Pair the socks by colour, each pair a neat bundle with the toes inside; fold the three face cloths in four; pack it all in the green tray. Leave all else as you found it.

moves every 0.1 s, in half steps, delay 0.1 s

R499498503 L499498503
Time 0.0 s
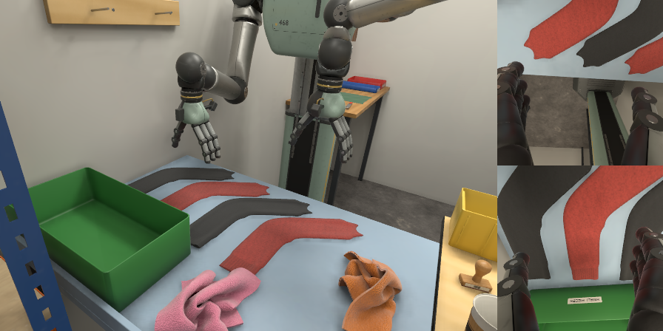C526 R464591456500600501584500445126t500425645i523574647m500574647r477574647e491564537 L551574432500600501416500555126t500576645i523426647m500426647r477426647e616472420

B502503500
B507512500
B513525500
B519537500
B523545500
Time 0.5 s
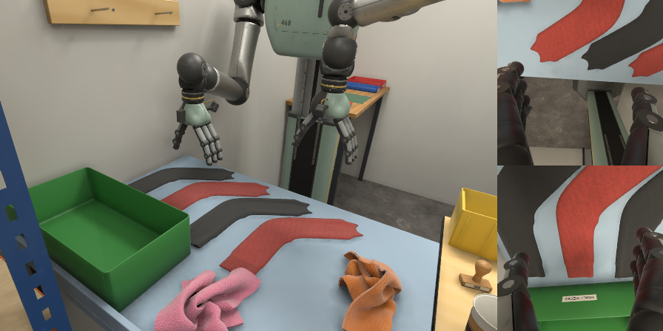C526 R466591450501600500584500445126t500425645i523574647m500574647r477574647e494564531 L553574426501600500416501555126t500576645i523426647m500426647r477426647e619472415

B527551500
B528554500
B528553500
B527551500
B523542500
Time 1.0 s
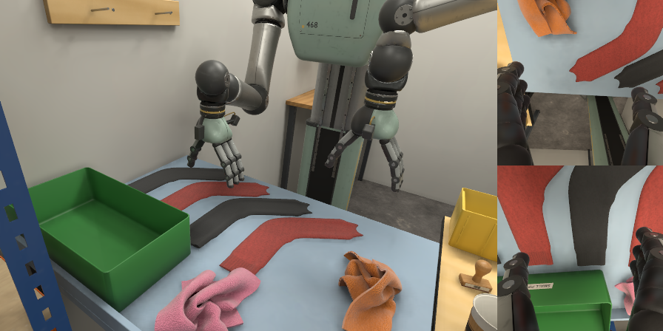C526 R481591424500600501584500445126t500425645i523574647m500574647r477574647e509564504 L569574399500600501416500555126t500576645i523426647m500426647r477426647e634472388

B519535500
B512524500
B506512500
hold
hold
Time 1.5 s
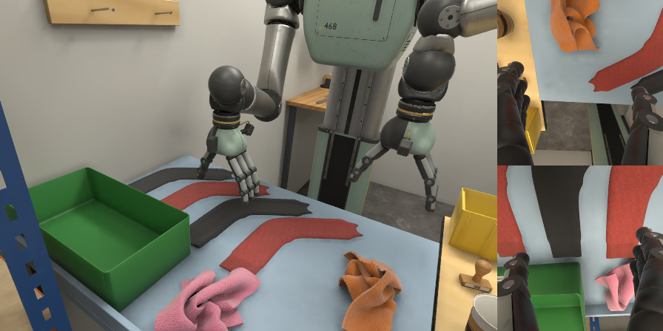C526 R491591407500600501584501445126t500425645i523574647m500574647r477574647e518564489 L578575383500600501416499555126t500576645i523426647m500426647r477426647e642472372

hold
hold
hold
hold
hold
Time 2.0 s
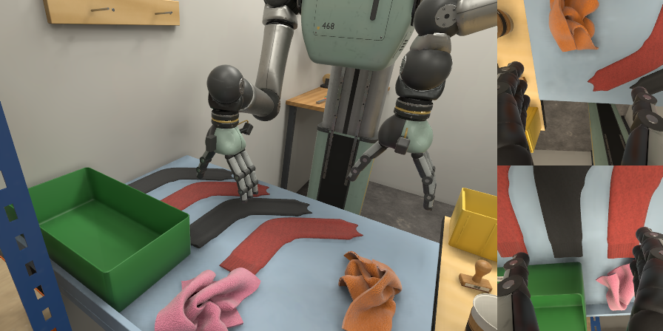C526 R490591408500600501584500445126t500425645i523574647m500574647r477574647e517564488 L577574384500600501416500555126t500576645i523426647m500426647r477426647e642472372

hold
hold
R496498505500506500500
R491500505500512500500t500504500i500496500m500496500r500496500
R486500508500518500500t500507500i500493500m500493500r500493500
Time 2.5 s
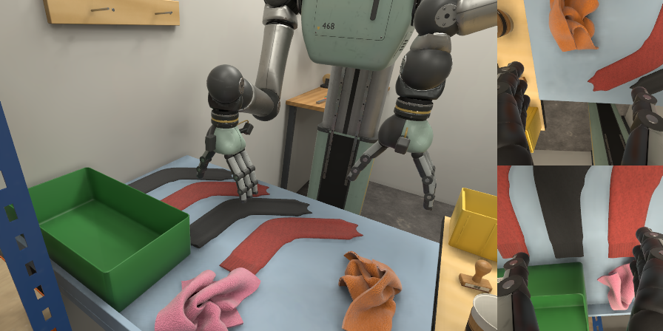C526 R490591408500600501582500443126t500425645i523574647m500574647r477574647e517564488 L577574384500600501416500555126t500576645i523426647m500426647r477426647e643472372

R482500513500524500500t500510500i500490500m500490500r500490500e497500502
R479500515498528501500t500510500i500489500m500489500r500489500
R479500515498530501500t500509500i500489500m500489500r500489500
R477500516500532500500t500508500i500489500m500489500r500489500
R476500514499530498500t500506499i500489499m500489499r500489499
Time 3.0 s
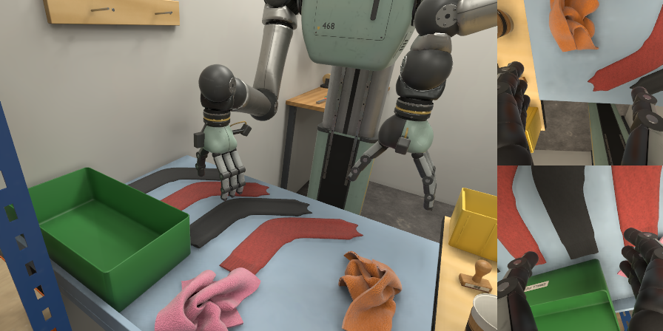C526 R484592411500600501566500425103t500438646i523558647m500558647r477558647e515564490 L577574384500600501416500555126t500576645i523426647m500426647r477426647e643472372

R474500515500530500500t500506499i500489499m500489499r500489499
R472502516500530500500t500507500i500489500m500489500r500489500
R472502516500530500500t500508499i500489500m500489500r500489500
R472504516500530500500t500509499i500494500m500494500r500494500
R472504516500530500500t500510500i500495500m500495500r500495500
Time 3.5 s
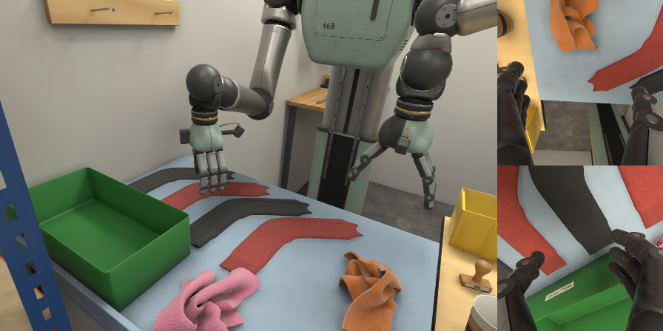C526 R477593415500600501541500409078t500447645i523543647m500543647r477543647e512564492 L577574384500600501416500555126t500576645i523426647m500426647r477426647e643472372

R471504515498530501500t500510500i500495500m500495500r500495500
R470504516498530501500t500510500i500496500m500496500r500496500
R471506517500530500500t500502500i500498500m500498500r500498500
R469508518500532500500t500512499i500492499m500492499r500492499
R470506516500530500500t500502500i500499500m500499500r500499500
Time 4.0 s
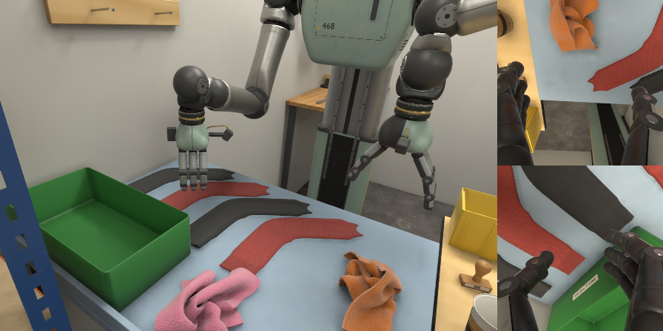C526 R469594418500600500514500401063t500457645i523538646m500538646r477538646e508564495 L577574384500600501416500555126t500576645i523426647m500426647r477426647e643472372

R468508517500530500500t500503500i500499500m500499500r500499500
R468508517500530500500i500503501m500503501r500503501
R468508517500530500500
R468508517498530501500
R467514519498532501500
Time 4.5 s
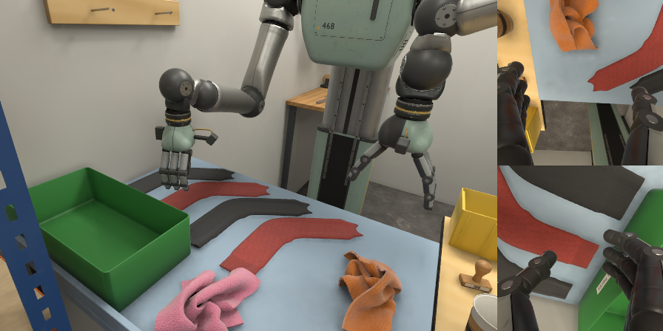C526 R461597422500600500485500401058t500461645i523537647m500537647r477537647e505564496 L577574384500600501416500555126t500576645i523426647m500426647r477426647e643472372

R467522519500530500500
R465532516500530500500
R464542517500530500500
R464550517500528500500
R467550515500526500500
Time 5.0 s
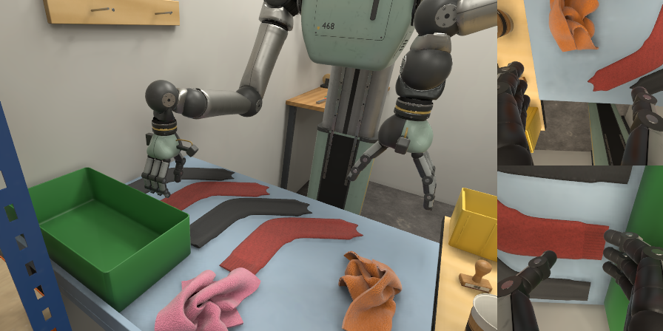C526 R451606427501600500458500409058t500461645i523537647m500537647r477537647e503564497 L577574384500600501416500555126t500576645i523426647m500426647r477426647e643472372

R475540513498520501500
R483526510499514503500
R490514506501508502500
hold
hold
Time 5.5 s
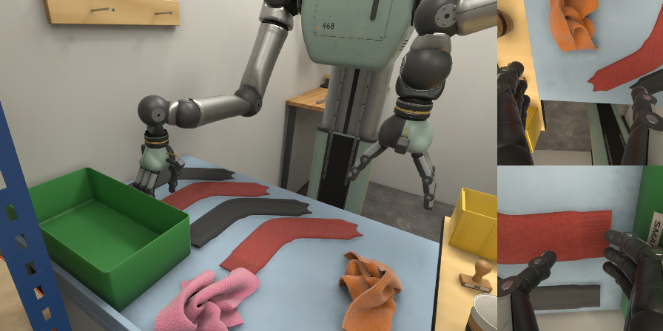C526 R446614429500600500445500416058t500461645i523537647m500537647r477537647e503563497 L577574384500600501416500555126t500576645i523426647m500426647r477426647e643472372

hold
hold
hold
R502498503
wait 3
L499500505500494500500t500496500i500504500m500504500r500504500
L495502508500486500500t500493500i500507500m500507500r500507500
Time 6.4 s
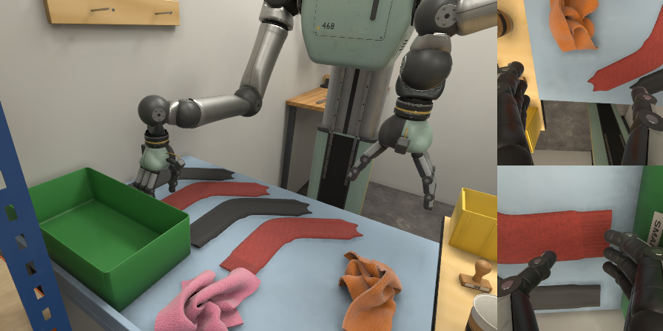C526 R446614429500600500445500416058t500461645i523537647m500537647r477537647e503563497 L577574384500600501416500555126t500576645i523426647m500426647r477426647e643472372

L493506511500480500500t500490500i500510500m500510500r500510500
L490506515500476500500t500489500i500510500m500510500r500510500
L489508516500472500500t500490500i500511500m500511500r500511500
L489508516500470500500t500492500i500511500m500511500r500511500
L489508516498468501500t500494500i500511500m500511500r500511500
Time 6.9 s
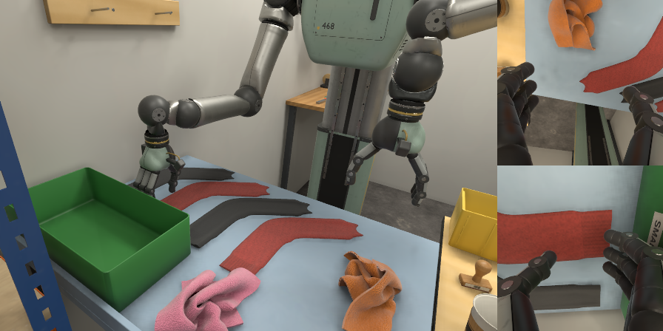C526 R446614429500600500445500416058t500461645i523537647m500537647r477537647e503563497 L575576386500600501407500538106t500563645i523439647m500439647r477439647e640474371

L487508517498468501500t500495500i500511500m500511500r500511500
L487508517500468500500t500494500i500511500m500511500r500511500
L487508517500468500500t500493499i500511500m500511500r500511500
L489508516500468500500t500491499i500511500m500511500r500511500
L489506516500470500500t500490500i500505500m500505500r500505500
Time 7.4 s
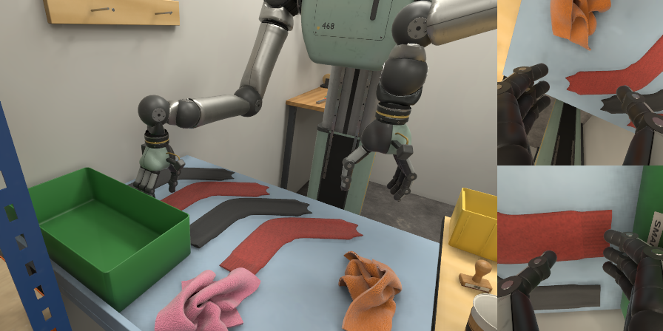C526 R446614429500600500445500416058t500461645i523537647m500537647r477537647e503563497 L571579390500600501400500508082t500555646i523455647m500455647r477455647e635477371

L490508518500470500500t500490500i500505500m500505500r500505500e480506498
L488508519500468500500t500490500e476504498
L487508517500468500500t500499500i500502500m500502500r500502500
L486508515498468501500t500489499i500508499m500508499r500508499
L489508516498470501500t500499500i500501500m500501500r500501500
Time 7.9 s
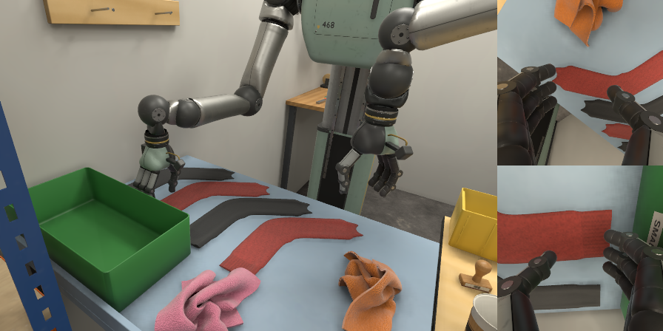C526 R446614429500600500445500416058t500461645i523537647m500537647r477537647e503563497 L568581394500600501402501478063t500543645i523463647m500463647r477463647e629479370

L490508518500468500500t500495500i500499500m500499500r500499500
L489508516500468500500t500499500
L489508516500468500500i500498500m500498500r500498500
L489508516500468500500
L487508517500470500500
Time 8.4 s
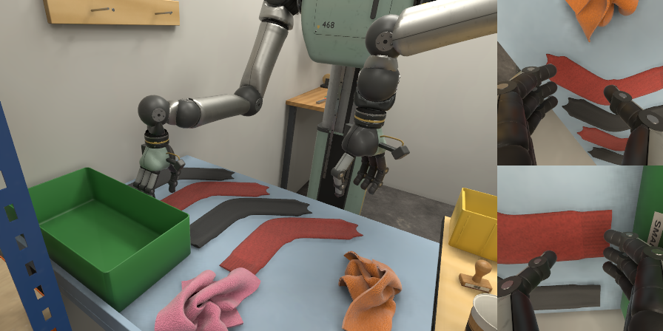C526 R446614429500600500445500416058t500461645i523537647m500537647r477537647e503563497 L564584398500600500413500450058t500539645i523463647m500463647r477463647e624482370

L489508516498472501500
L490508515498474501500
L494504513501478502500
L496502509501484502500
L499502505
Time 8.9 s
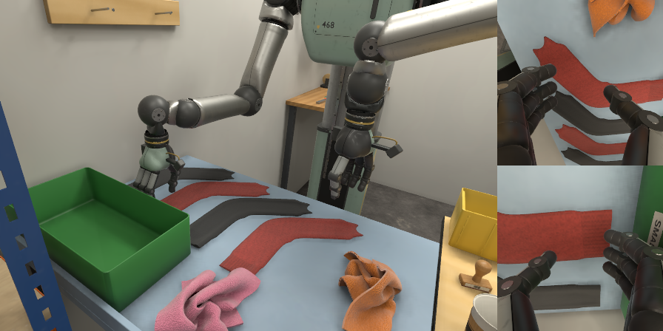C526 R446614429500600500445500416058t500461645i523537647m500537647r477537647e503563497 L561586402500600500429500430058t500539645i523463647m500463647r477463647e620485370

L499500503500498500500
hold
hold
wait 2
L502496503
hold
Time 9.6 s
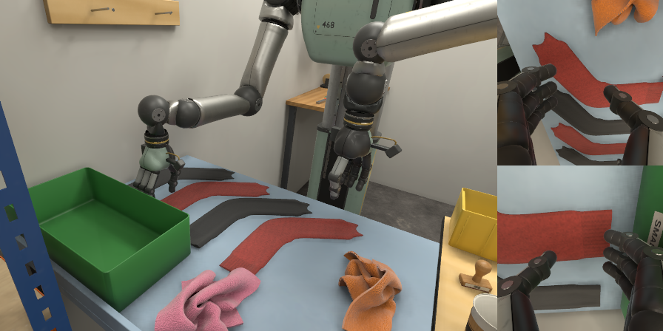C526 R446614429500600500445500416058t500461645i523537647m500537647r477537647e503563497 L561586402500600500431500427058t500539645i523463647m500463647r477463647e620486370

hold
hold
L490502515500506500500e476496503
L479506531500510500500
L465508546500516500500
L455510557500522500500
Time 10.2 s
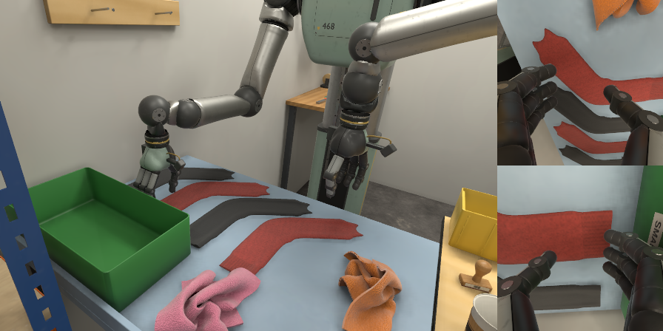C526 R446614429500600500445500416058t500461645i523537647m500537647r477537647e503564497 L559587405500600500429500430058t500539645i523463647m500463647r477463647e615485371

L448516565500524500500
L446520569500526500500
L443522569500526500500
L445524568498526501500
L443526569498528501500
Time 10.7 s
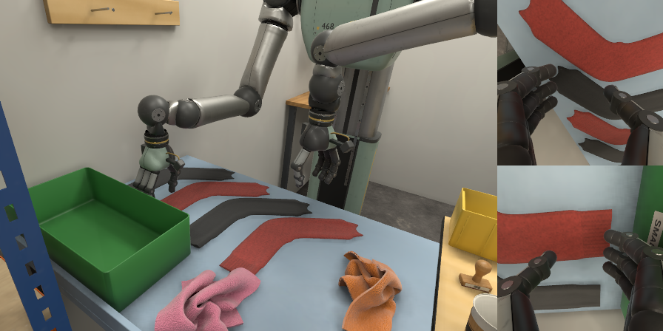C526 R446614429500600500445500416058t500461645i523537647m500537647r477537647e503564497 L545592422501600500415501448058t500539645i523463647m500463647r477463647e593491377

L445526565500526500500
L446528562500526500500e429516549
L444530563501528502500
L445530560501526502500
L447532559500524500500
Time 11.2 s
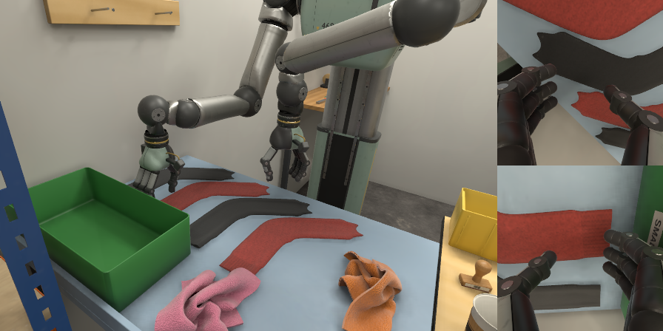C526 R445614429500600500445500416058t500461645i523537647m500537647r477537647e503563497 L529600439501600500404501471058t500539645i523463647m500463647r477463647e572496391

L447536559498522501500
L447538557499520503500
L450538553501518502500
L456536547501516502500e470542559
L466530536498514501500e482538548
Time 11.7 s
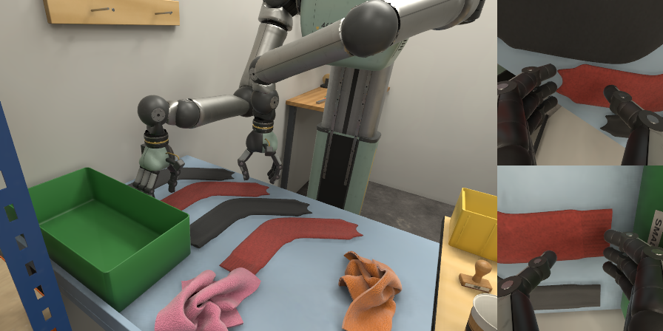C526 R445614429500600500445500416058t500461645i523537647m500537647r477537647e503563497 L514610455501600500400501491058t500539645i523463647m500463647r477463647e558503408

L478522525500510500500
L488512514
R503496501
L503498501499500503500
hold
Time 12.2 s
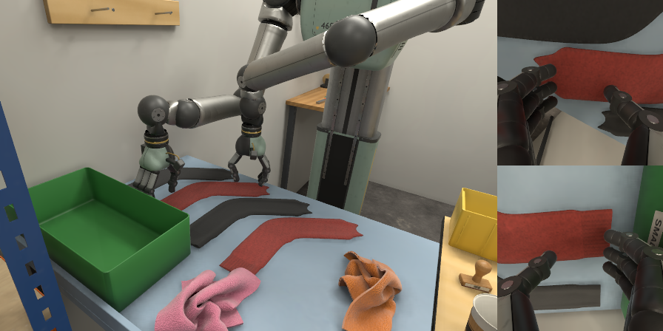C526 R445614429500600500445500416058t500461645i523537647m500537647r477537647e503563497 L507615461501600500400501499058t500539645i523463647m500463647r477463647e554509416

hold
hold
hold
R503502501 L500502500
R505506501 L500506500e505516501
R507512500 L502508499e506526503
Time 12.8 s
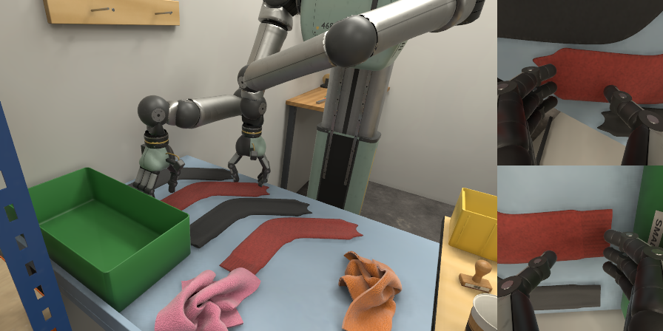C526 R445614429500600500445500416058t500461645i523537647m500537647r477537647e503563497 L507616461500600500400500499058t500539645i523463647m500463647r477463647e554509416

R507516500498502501500 L501510497e506522503
R507516500 L499512498
R508514502 L499512498
R507512500 L500510500
R505508501 L502506499
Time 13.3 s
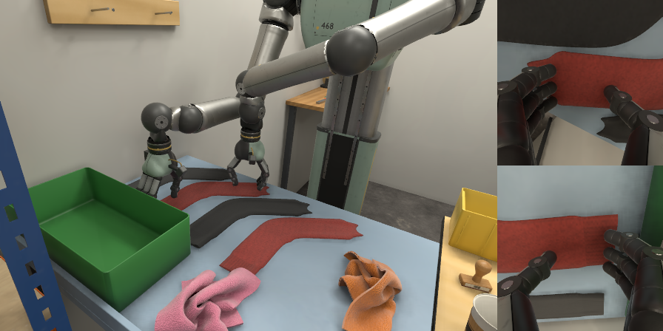C526 R447619429500600500445500417058t500461645i523537647m500537647r477537647e505564497 L506619460500600500400500499058t500539645i523463647m500463647r477463647e555514417

R503502501 L502502499
hold
hold
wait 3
R504498500
hold
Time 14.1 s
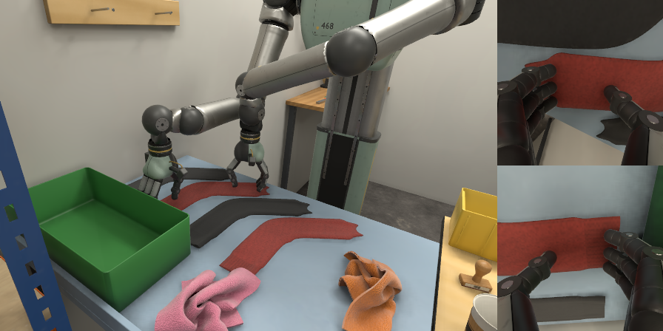C526 R447620429500600500445500417058t500461645i523537647m500537647r477537647e506564497 L506620460500600500400500499058t500539645i523463647m500463647r477463647e555514418

hold
R503496501
hold
R503498501
R503500501 L503500501
R503502501 L503502501
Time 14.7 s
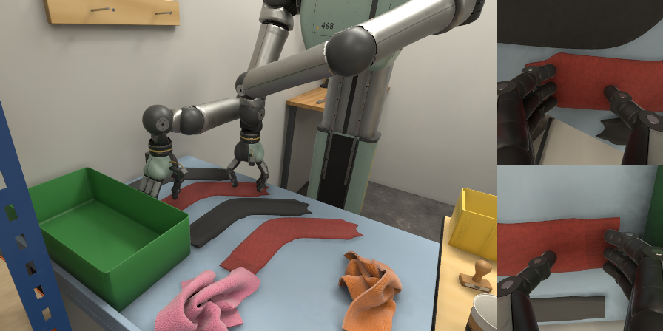C526 R447620429500600500445500417058t500461645i523537647m500537647r477537647e506564497 L506620460500600500400500499058t500539645i523463647m500463647r477463647e555514418

R503504501 L503504501
R503504501
R503502501 L503502501
R503502501 L503504501
R503502501 L503504501
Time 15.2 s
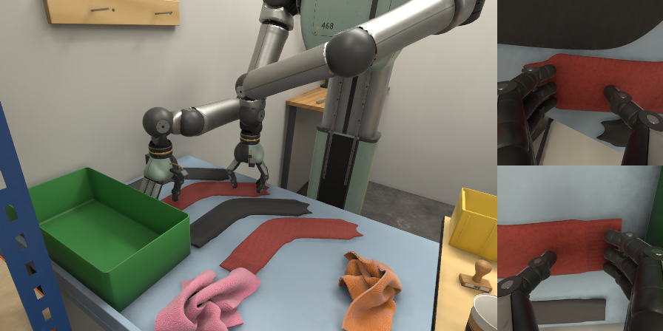C526 R447621429500600500445500417058t500461645i523537647m500537647r477537647e506564497 L506621460500600500400500499058t500539645i523463647m500463647r477463647e555515418

R503504501 L503502501
L503502501
R502502499 L503502501
hold
R503500501
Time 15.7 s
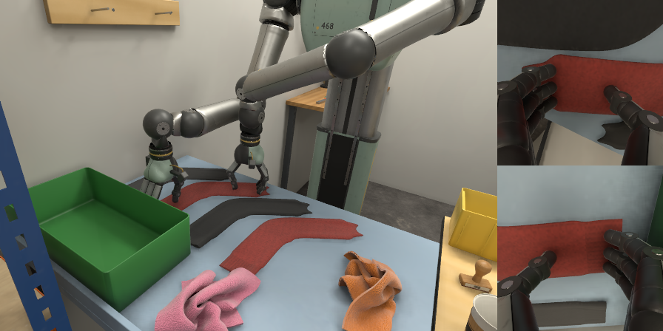C526 R448623429500600500445500417058t500461645i523537647m500537647r477537647e507564496 L506622460500600500400500499058t500539645i523463647m500463647r477463647e556516418

hold
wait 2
R501500502 L503502501
R501502502
R503502501 L503502501
R503504501 L501504502
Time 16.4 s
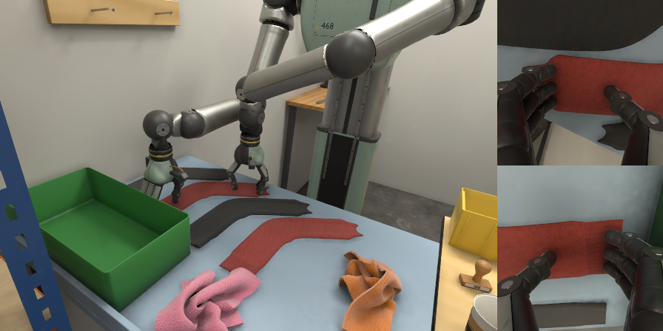C526 R447623429500600499445499417058t500461645i523537647m500537647r477537647e507564496 L506623460500600500400500499058t500539645i523463647m500463647r477463647e556516418

Rt500501500
L503502501
Ri500500499m500500499r500500499 Lt500499500
R503502501
Lr500499500
Ri500501500m500501500r500501500
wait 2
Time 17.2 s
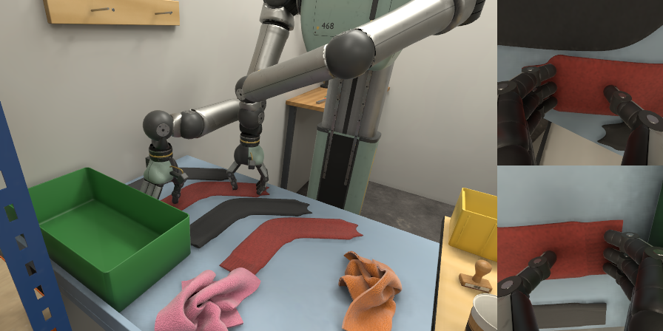C526 R447623429500600500445500417058t500461645i523537646m500537646r477537646e507564496 L506623460500600500400500499058t500539645i523463647m500463647r477463646e555516419

Lm500499500
R503502501m500500501
Ri500500501r500500501 L503504501
R503504501 Lr500499501
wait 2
R504504502 L501502502r500500501
R505502504t500507500i500496500m500497500r500497500 L498502501t500493499i500504500m500503500r500503500
R506502506t500516497i500491499m500491499r500491499 L498504501t500483497i500509499m500509499r500509499
R506504506t500527493i500485497m500485497r500485497 L498504501t500473493i500515498m500515498r500515498
R506504506t500531489i500482496m500482496r500482496 L497502499t500470490i500517497m500518497r500519497
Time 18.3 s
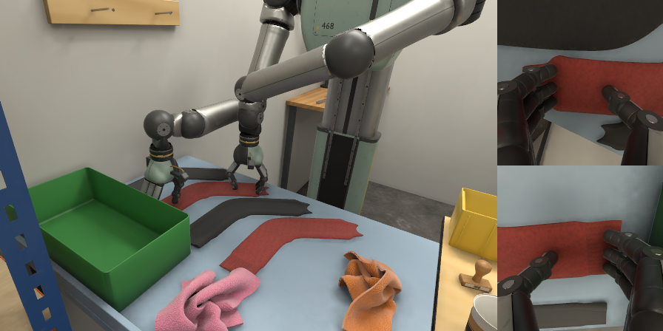C526 R448623429500600499445499417052t500465645i523534647m500535647r477535647e507564497 L506623460501600500400501499052t500534644i523466646m500465646r477464647e555516419

R506502506t500523492i500485497m500485497r500485497 L496502500t500477492i500515497m500515497r500516497
R506500506t500510498i500491499m500490499r500490499 L496500500t500489497m500510498r500511498
R506500506t500498504i500496501m500496501r500496501 L498500501t500501503i500505501m500505501r500505501
R508502505t500494505i500500502m500500502r500500502 L497500499t500505504i500501501m500501501r500501501
R508502505t500490505i500504502m500504502r500504502 L496500500t500511505i500496502m500496502r500496502
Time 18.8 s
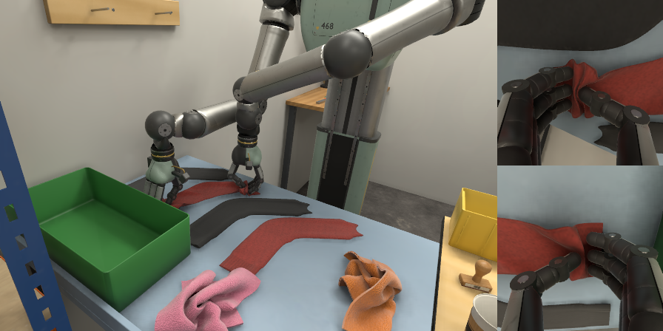C526 R448624431500600499444499417007t500491638i523516644m500516644r477516644e508565498 L504623460500600500400500499007t500508638i523484643m500483643r477484644e555516420

R509502507t500487505i500506502m500506502r500506502 L493500500t500514505i500493502m500494502r500494502
R509504504t500487504i500507502m500507502r500507502 L491500501t500514504i500492502m500493502r500493502
R513506502t500493503i500504502m500504502r500504502 L490500499t500508504i500495503m500495503r500495503
R515506503t500495502 L490500499t500505503i500496503m500495503r500495503
R518508503t500500501i500498500m500498500r500498500 L488500500t500501502i500500502m500500502r500499502
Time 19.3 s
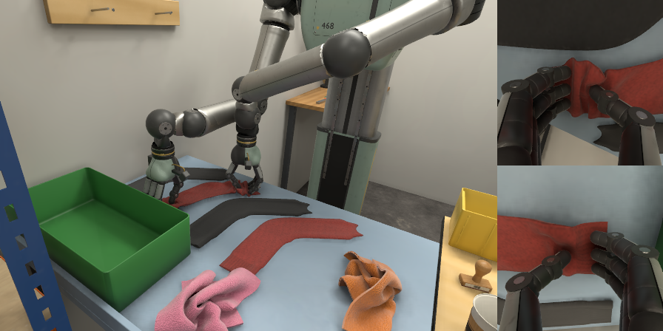C526 R448623432499600499444499417025t500479644i523521646m500522646r477522646e508565499 L504623460501600500400501499022t500521643i523480645m500481645r477481645e554516421

R518510503t500506499i500496499m500496499r500496499 L487500501t500495499i500502500m500502500r500502500
R520510502t500516494i500490497m500491497r500491497 L484500500t500485495i500508498m500508498r500507498
R522510501t500525488i500486495m500486495r500486495 L482498501t500477490i500513496m500512496r500512496
R502498499500500500500t500525487i500485495m500486495r500486495 L503498501500500500500t500477489i500513496m500513496r500513496
Rt500518491m500489497r500489497 Lt500483492i500511497m500511497r500511497
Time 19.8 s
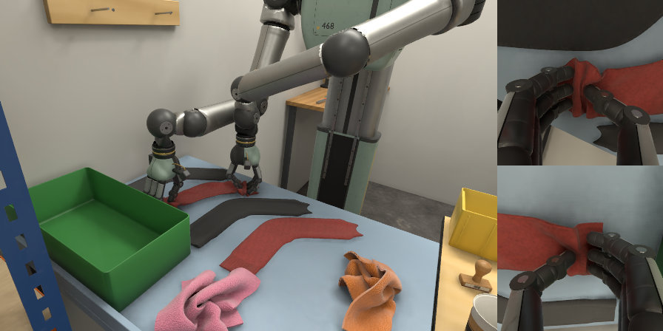C526 R448624434499600500444499417007t500490640i523514644m500515644r477515644e508566500 L504623460502600499400502500006t500510641i523486645m500486644r477486644e554516422

Rt500511495i500493498m500490497r500493498 L505496504t500487494i500507498m500511497r500508498
Rt500508497i500495499m500488496r500495499 Li500505499m500513496
Rt500507498i500496500m500487496r500496500 Lt500489495i500504499m500515495r500504499
Rt500505499 Lt500490496m500514496r500503500
Rt500502501i500501502m500489497r500501502 Lt500495499i500500501m500511497r500500502
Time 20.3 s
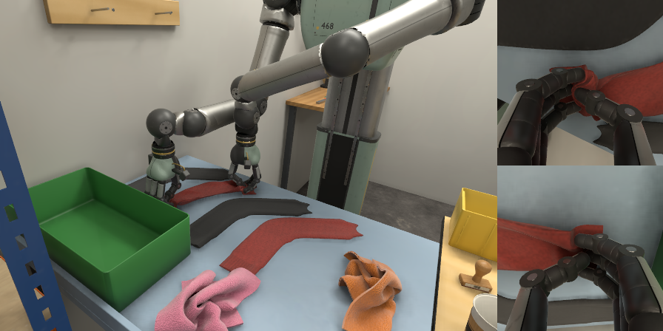C526 R448623433499600499444499417000t500502636i523502641m500513645r477502641e508566500 L504623460502600499400502500000t500502639i523496642m500485646r477497642e554516422

Rt500497503i500504503m500492498r500503503 Lt500500501i500497502m500509498r500497502
Rt500494504i500505503m500494499r500505503 Lt500502502i500496503m500508499r500496503
Rt500494505i500505503 Lt500503502i500496502m500507499r500496502
Rt500494504m500498500r500504502 Lt500504503i500497502m500506499
Rt500494504i500503502 Lt500504502r500498501
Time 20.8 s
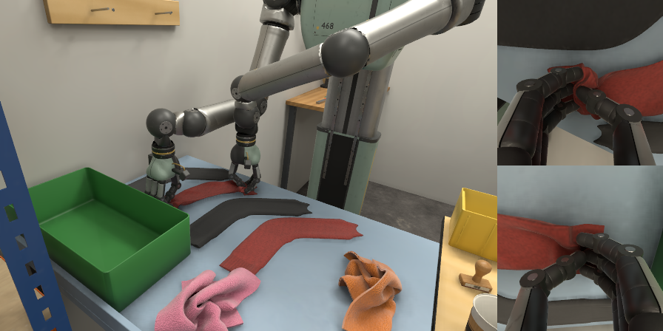C526 R447623433499600499444499417000t500499639i523505644m500510646r477505644e508566500 L504623460502600499400502500000t500504641i523494644m500486647r477495644e554515422

Lt500503502i500498501m500504499r500498501
Lt500503501
Rt500498501m500499500r500501501 Lt500502501
Rt500498501 Lt500502501
hold
Rt500498501 Lm500501500
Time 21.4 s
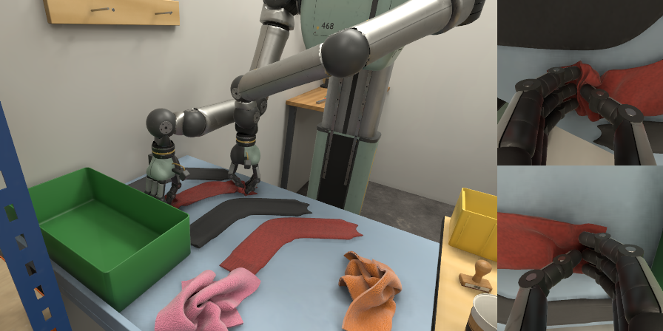C526 R448623433499600499444499417000t500493644i523508646m500510646r477508646e508566500 L504623460502600499400502500002t500509644i523491646m500489647r477492646e554515422

Lr500499501
Rt500496501i500503501m500501501r500503501
R503496501t500487501i500512501m500510501r500512501 L504500500t500501501
R503494501t500476501i500522501m500520501r500522501 L509498499
R504492502t500474500m500522500r500520500 L513498499
R504490502t500480500i500518500m500518500r500518500 L516496500501500502500m500501500
R504488502500498500500 L519494500
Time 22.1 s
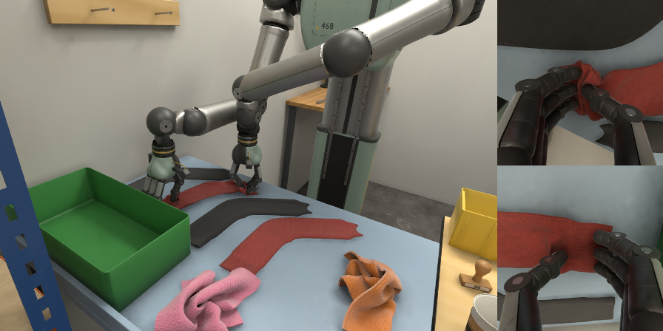C526 R448622433499600499444499417038t500472645i523527647m500527647r477527647e508566500 L505622460502600500400502500003t500511645i523491646m500490647r477492646e554516420

R504486502 L519494500
R505486504 L517494501
R502488503 L516494500499498503500
R502488503502500499500 L518494499
R504488502 L519494500
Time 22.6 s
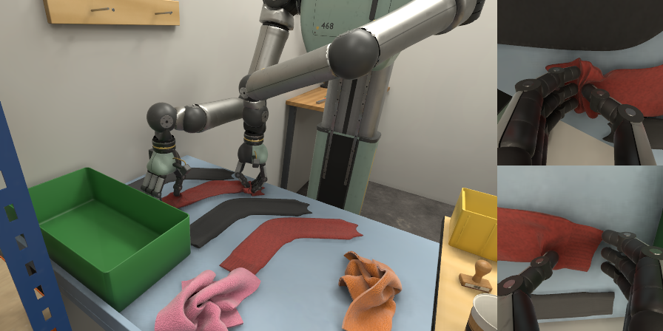C526 R448619434499600499444499417053t500464645i523534647m500534647r477534647e507566501 L510621460500600500400500499003t500511645i523491646m500490647r477491647e557515416

R504488502 L517494501
R502490503500498500500 L513494499
R502490503 L510496501
L507498500
L505498501
